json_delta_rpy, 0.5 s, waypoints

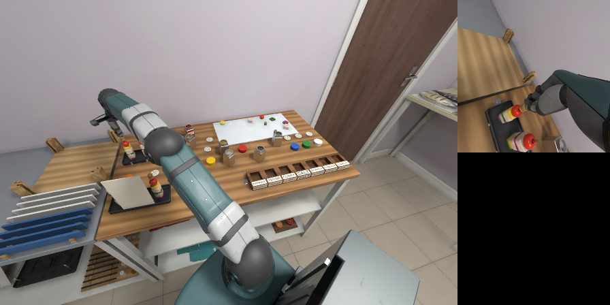R 817 71 1027, 1 0 -100, 100 7 1, 0, tips 15 41 124, 23 49 125, 7 50 125. Base. Head -42 44. Camera 0 118 1521, 54 -48 -69, -67 -74 0

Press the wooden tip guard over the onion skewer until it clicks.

{"arm": {"position": {"x": 8.3, "y": -0.2, "z": -34.1}, "rotation": {"roll": -0.1, "pitch": 0.2, "yaw": 0.0}, "thumb": {"thumb_x": 0.5, "thumb_y": 4.4, "thumb_z": -1.3}, "index": {"index_x": 0.0, "index_y": 0.3, "index_z": -0.6}, "middle": {"middle_x": 0.0, "middle_y": -1.0, "middle_z": -0.6}}}
